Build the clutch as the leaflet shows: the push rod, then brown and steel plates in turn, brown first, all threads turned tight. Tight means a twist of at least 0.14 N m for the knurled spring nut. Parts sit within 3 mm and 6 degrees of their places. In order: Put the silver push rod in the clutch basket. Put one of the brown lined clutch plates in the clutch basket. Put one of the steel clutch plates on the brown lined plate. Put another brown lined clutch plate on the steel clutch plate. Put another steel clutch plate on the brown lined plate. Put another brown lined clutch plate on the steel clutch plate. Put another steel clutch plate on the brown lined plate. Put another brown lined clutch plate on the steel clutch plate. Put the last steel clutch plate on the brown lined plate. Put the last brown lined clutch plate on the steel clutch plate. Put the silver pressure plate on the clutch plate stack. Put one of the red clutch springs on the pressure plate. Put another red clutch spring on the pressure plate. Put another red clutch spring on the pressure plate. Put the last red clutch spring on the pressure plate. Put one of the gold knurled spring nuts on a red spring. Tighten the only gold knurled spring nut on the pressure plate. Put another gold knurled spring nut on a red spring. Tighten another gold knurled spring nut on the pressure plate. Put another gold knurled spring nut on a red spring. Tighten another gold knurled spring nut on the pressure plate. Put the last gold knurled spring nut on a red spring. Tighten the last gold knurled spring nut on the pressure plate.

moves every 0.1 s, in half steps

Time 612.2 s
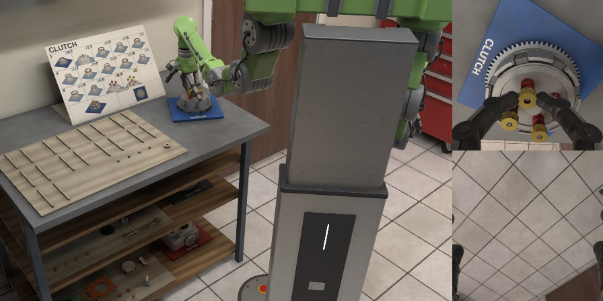C534 R659724626500600500400500507126t518426647i518574647m482574647r482426647e630690561 L469721679500600500442501581126t518601630i518396628m482485647r482515648e505677614

L497498515502618501500
L499496514503618500500
L504496515503618500500
L507496515502616501500
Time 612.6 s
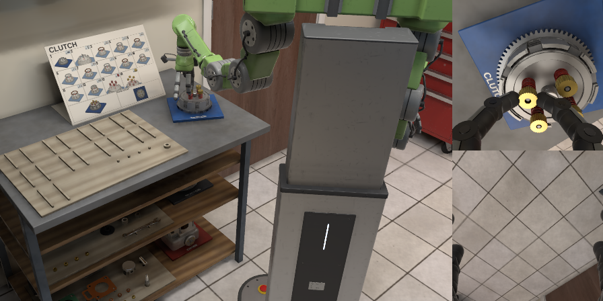C534 R659724626500600500400500507126t518426647i518574647m482574647r482426647e630690561 L468721682500600500512500599126t518601630i518396628m482485647r482516648e504673616

L509496511502604501500
L509498509500586500500e501496508
L508498503500552500500
hold
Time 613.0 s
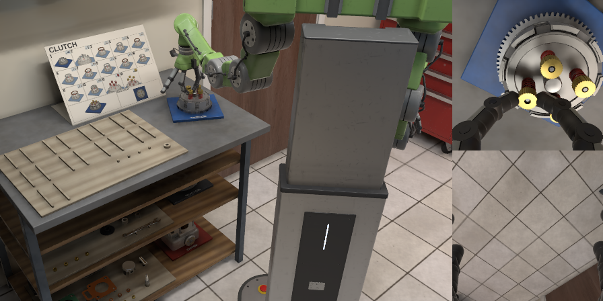C534 R659724626500600500400500507126t518426647i518574647m482574647r482426647e630690561 L470721685500600500574500568126t518601630i518396628m482485647r482516648e505672618

hold
hold
Lm500493500r500507500
Lm500494499r500506499
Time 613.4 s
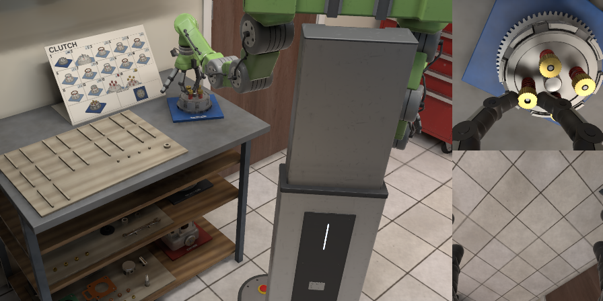C534 R659724626500600500400500507126t518426647i518574647m482574647r482426647e630690561 L470721685500600500574500567126t518601630i518396628m482483647r482517647e505672618

hold
Lm500493499r500507499
Lm500491500r500508500
Lm500493500
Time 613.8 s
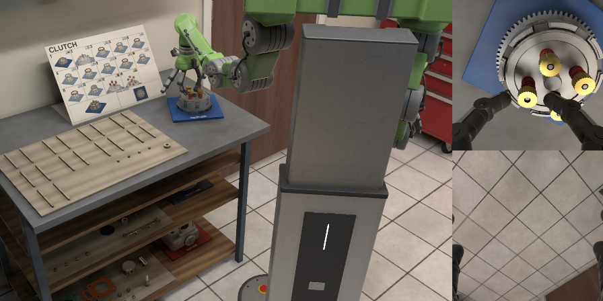C534 R659724626500600500400500507126t518426647i518574647m482574647r482426647e630690561 L470721685500600500574500567126t518601630i518396628m482475646r482525647e505672618

Lr500504500
hold
hold
L500486497500488500500
L498478496500476500500
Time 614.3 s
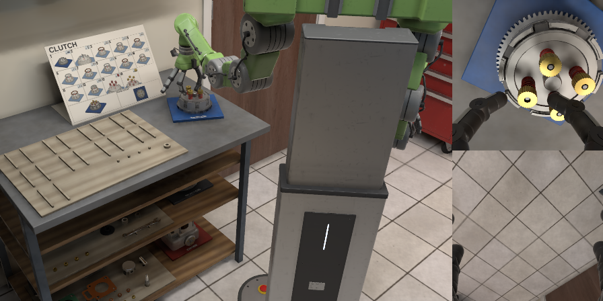C534 R659724626500600500400500507126t518426647i518574647m482574647r482426647e630690561 L470720685500600500572500569126t518601630i518396628m482472646r482528647e505671618

L496482495500462500500
L497492490500448500500
L495496486500422500500
L496498482500398500500
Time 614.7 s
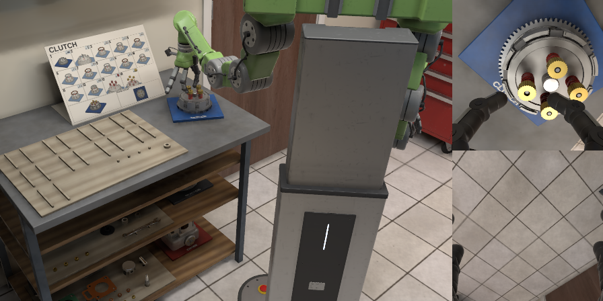C534 R659724626500600500400500507126t518426647i518574647m482574647r482426647e630690561 L469718684500600500541500591126t518601630i518396628m482472646r482528647e504672617

L497498480500386500500
L502500480500382500500
L507498480500382500500
L510498483500382500500
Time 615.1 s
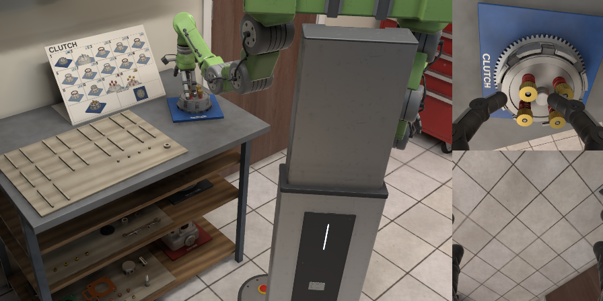C534 R659724626500600500400500507126t518426647i518574647m482574647r482426647e630690561 L469718680500600500470500595126t518601630i518396628m482472646r482528647e505676615

L512498487500384500500
L515500486498384499500
L517498490498382499500
L517498493498382499500
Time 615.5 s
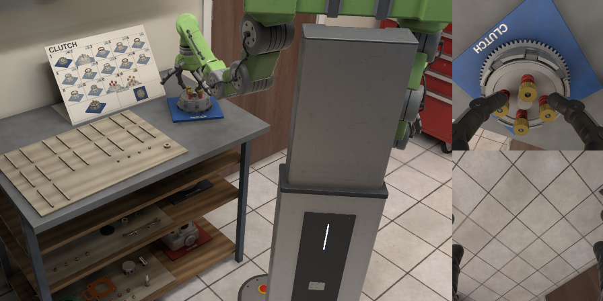C534 R659724626500600500400500507126t518426647i518574647m482574647r482426647e630690561 L471718678500600500409500542126t518601630i518396628m482472646r482528647e506680613

L520498497500382500500
L517498500500384500500e506502502
L516498505500384500500e506496505
L517498507498382499500e505494506
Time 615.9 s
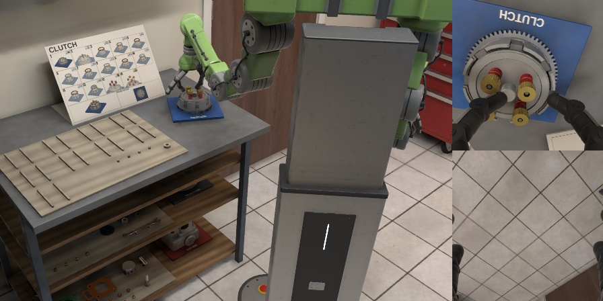C534 R659724626500600500400500507126t518426647i518574647m482574647r482426647e630690561 L475718678500600500413500451126t518601630i518396628m482472646r482528647e508681613

L515500511500382500500e503500510
L511498513500382500500
L507498515500382500500
L504498515500382500500
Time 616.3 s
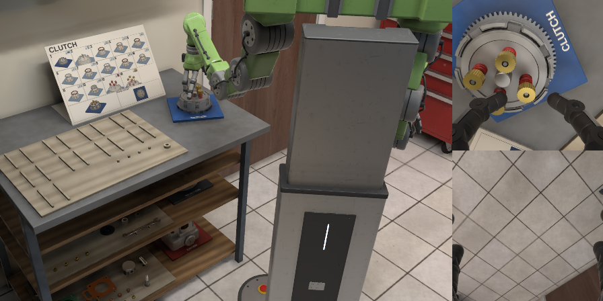C534 R659724626500600500400500507126t518426647i518574647m482574647r482426647e630690561 L477718681500600499478499402126t518601630i518396628m482472646r482528647e508681615

L501498516502384501500
L497498515502384501500
L492496514501382498500
L489496512501384498500
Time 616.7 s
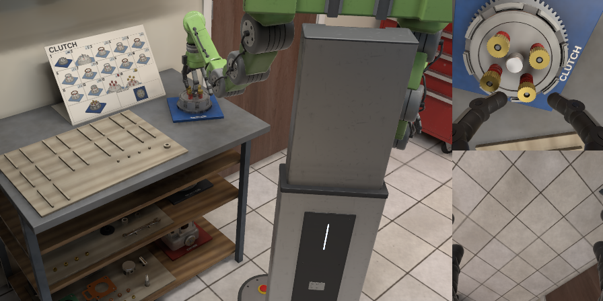C534 R659724626500600500400500507126t518426647i518574647m482574647r482426647e630690561 L477718685500600499558499418126t518601630i518396628m482472646r482528647e507680618

L490500507502396501500
L492504504502414501500
L494508501502448501500
L498512499
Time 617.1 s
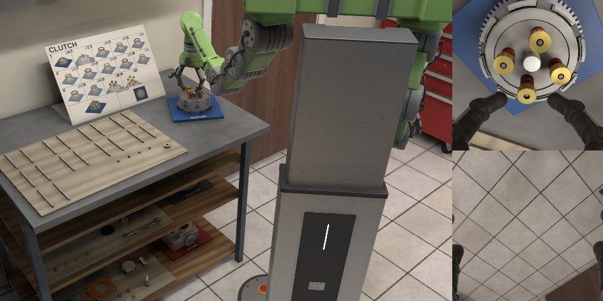C534 R659724626500600500400500507126t518426647i518574647m482574647r482426647e630690561 L475719686500600500593500463126t518601630i518396628m482472646r482528647e506679620

hold
hold
L501498498
hold
hold
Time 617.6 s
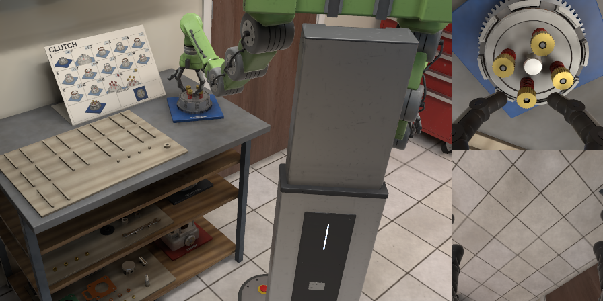C534 R659724626500600500400500507126t518426647i518574647m482574647r482426647e630690561 L475721686500600500594500466126t518601630i518396628m482472646r482528647e506680619

Lm500508501r500491500
Lm500506501r500493501
Lm500507501r500493501
Lm500508500r500492500
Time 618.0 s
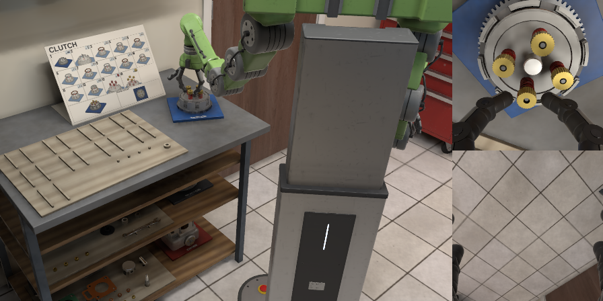C534 R659724626500600500400500507126t518426647i518574647m482574647r482426647e630690561 L475721686500600500594500466126t518601630i518396628m482479647r482521647e506680619

Lm500509499r500491499
hold
Lm500506499
Lm500509498r500494499
Lm500510498r500492499
Lm500511497r500490498
Lm500512496r500488497
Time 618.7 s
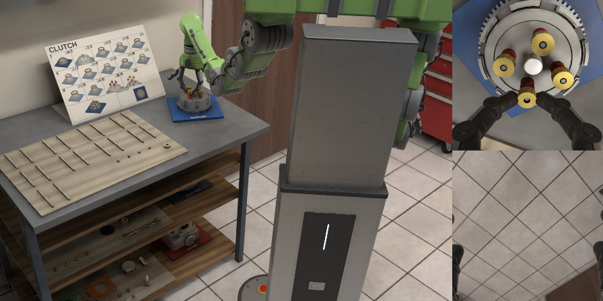C534 R659724626500600500400500507126t518426647i518574647m482574647r482426647e630690561 L475721686500600500594500466126t518601630i518396628m482484648r482515648e506680619

Lm500513495r500487495
L502498497500504500500
L505498496500532500500
L509498491500564500500
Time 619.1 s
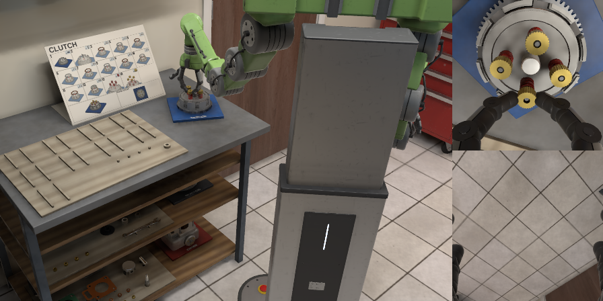C534 R659724626500600500400500507126t518426647i518574647m482574647r482426647e630690561 L475721686500600500588500453126t518601630i518396628m482484648r482515648e506680619

L511498488500594500500
L512498487500610500500
L510500483500616500500
L507498480500618500500
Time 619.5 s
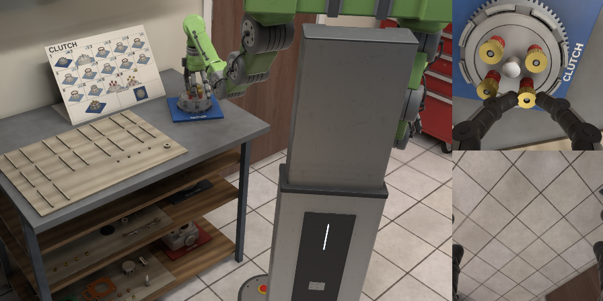C534 R659724626500600500400500507126t518426647i518574647m482574647r482426647e630690561 L477721684500600500540500408126t518601630i518396628m482484648r482515648e508682617

L502498480498618499500
L500498480498618499500
L497498480500618500500
L493498483500618500500
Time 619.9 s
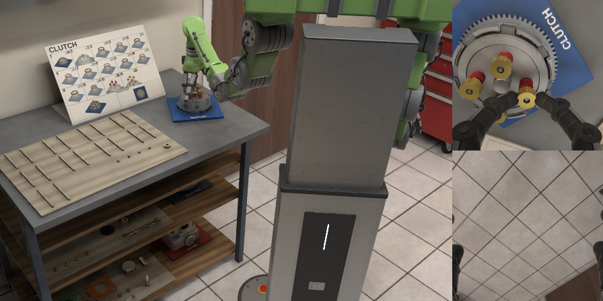C534 R659724626500600500400500507126t518426647i518574647m482574647r482426647e630690561 L477721680500600500449500414126t518601630i518396628m482484648r482515648e508682614

L489498485500618500500
L488498486500618500500
L485498489500618500500
L485498494500618500500
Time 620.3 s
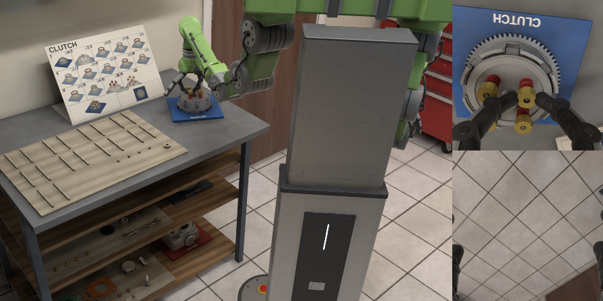C534 R659724626500600500400500507126t518426647i518574647m482574647r482426647e630690561 L474721678501600500402501480126t518601630i518396628m482484648r482515648e508681612

L484500498500618500500
L484498501502618501500
L485498504502616501500
L487498508500618500500
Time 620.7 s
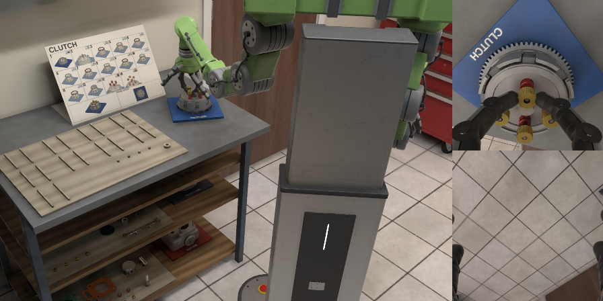C534 R659724626500600500400500507126t518426647i518574647m482574647r482426647e630690561 L470721678501600500420501559126t518601630i518396628m482485648r482515648e506678613

L490498510500618500500
L492498511502618501500
L495498514502618501500
L499498514502618501500
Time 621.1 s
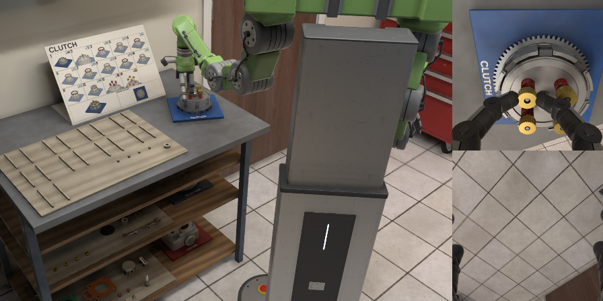C534 R659724626500600500400500507126t518426647i518574647m482574647r482426647e630690561 L468721682500600499491501600126t518601630i518396628m482485647r482515648e505674615

L504498515500618500500
L507498515500614500500
L509498511501604498500e501492508
L509498509503586500500
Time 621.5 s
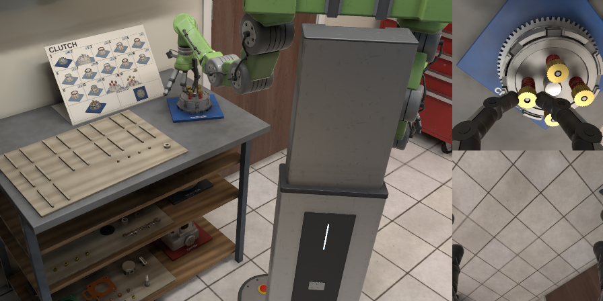C534 R659724626500600500400500507126t518426647i518574647m482574647r482426647e630690561 L469721685500600499557500582126t518601630i518396628m482485647r482515648e505670617

L505498504502552501500
L503498500
L502498497500502500500
hold
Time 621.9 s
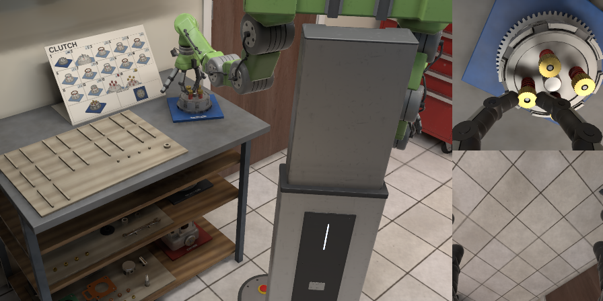C534 R659725626500600500400500507126t518426647i518574647m482574647r482426647e630690561 L470721685500600500574500567126t518601630i518396628m482485647r482515648e505670618

hold
Lm500492500r500508500
Lm500494499r500506499
Lr500506499
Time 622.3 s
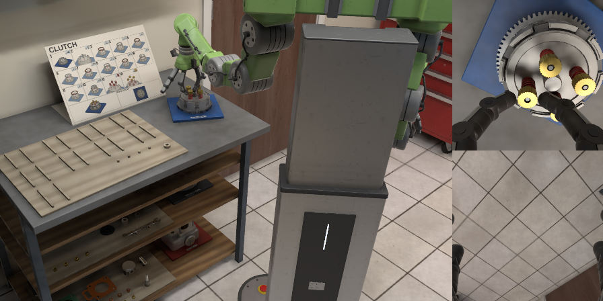C534 R659724626500600500400500507126t518426647i518574647m482574647r482426647e630690561 L470721685500600500574500567126t518601630i518396628m482480647r482520647e505670618

L501498498m500493499r500507499
Lm500492500r500508500
hold
hold
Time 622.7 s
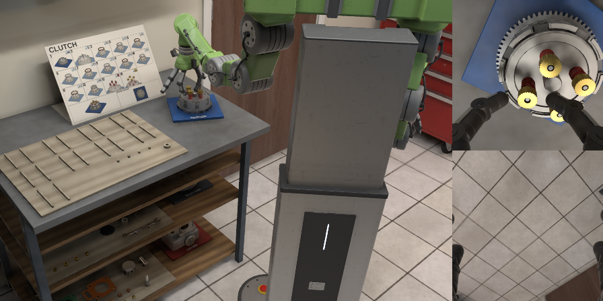C534 R659724626500600500400500507126t518426647i518574647m482574647r482426647e630690561 L470721685500600500574500567126t518601630i518396628m482473647r482527647e505670618

Lr500501500
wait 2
L500488497500488500500
L498478496500476500500
L498480493500462500500
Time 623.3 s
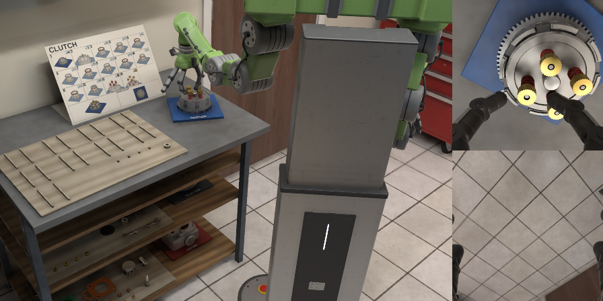C534 R659724626500600500400500507126t518426647i518574647m482574647r482426647e630690561 L470719685500600500568500573126t518601630i518396628m482472647r482528647e505670618

L497492490500448500500
L495498486500422500500
L495498484500398500500
L497498480500386500500
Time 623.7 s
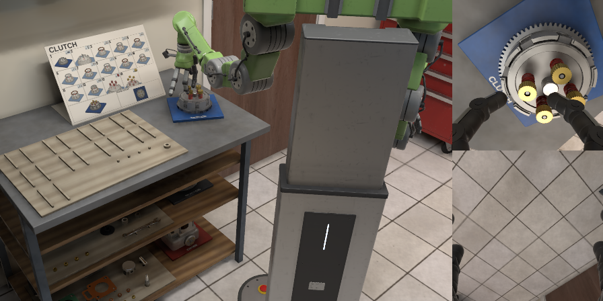C534 R659724626500600500400500507126t518426647i518574647m482574647r482426647e630690561 L469718683500600500532500595126t518601630i518396628m482472647r482528647e504672617

L502498480500384500500
L507498480499382502500
L509500481497382500500
L513498485500382500500
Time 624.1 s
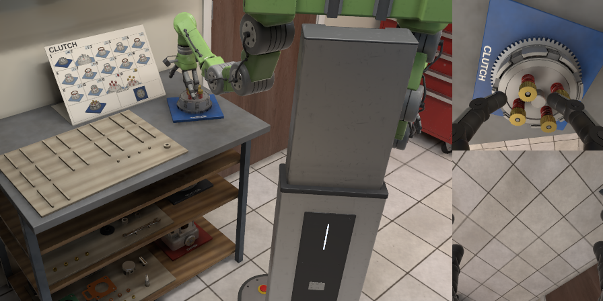C534 R659724626500600500400500507126t518426647i518574647m482574647r482426647e630690561 L469718680500600500451500587126t518601630i518396628m482472647r482528647e505676614

L515498486500382500500
L517498490500384500500
L517500493498384499500
L518500499498384499500
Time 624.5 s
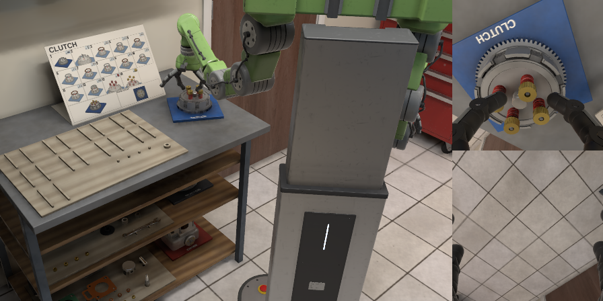C534 R659724626500600500400500507126t518426647i518574647m482574647r482426647e630690561 L472718678500600500403500522126t518601630i518396628m482472647r482528647e507680613

L519498501500382500500
L516498505500382500500
L517498507500382500500
L515498511500384500500
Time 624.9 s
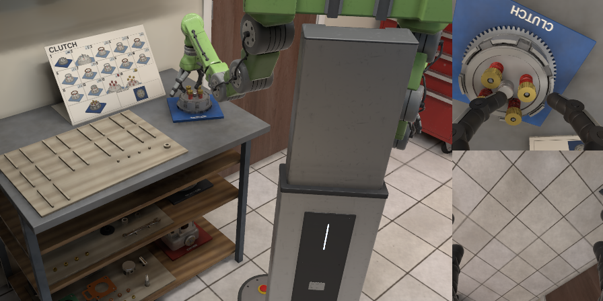C534 R659724626500600500400500507126t518426647i518574647m482574647r482426647e630690561 L476718679500600500425500434126t518601630i518396628m482472647r482528647e508682614

L511498513500384500500
L507498515500382500500
L504498515500382500500
L501498516500382500500
